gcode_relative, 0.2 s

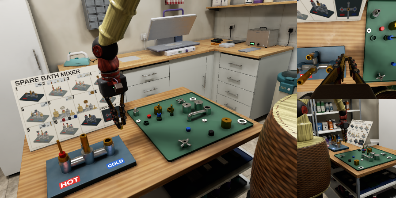R 582 314 108, 0 -4 -100, -8 -100 4, 11. Base. Camera -20 533 486, 78 -46 -42, -53 -84 -7

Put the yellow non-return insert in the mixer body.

G91 G1 X6.8 Y46.7 Z9.8 A-0.4 B0.1 C0.0 S0.1
